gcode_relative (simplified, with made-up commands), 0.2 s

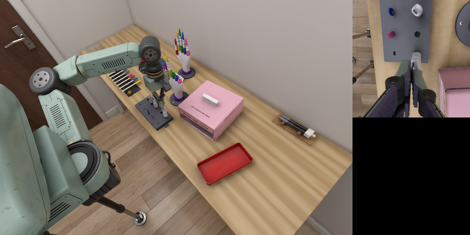R 570 181 914, -9 0 -100, 100 0 -9, 1. Base. Camera 360 -337 1495, 28 55 -79, 78 -61 -15

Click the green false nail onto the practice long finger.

G91 G1 X0.1 Y0.0 Z-4.0 A0.0 B0.0 C0.0 S0.0
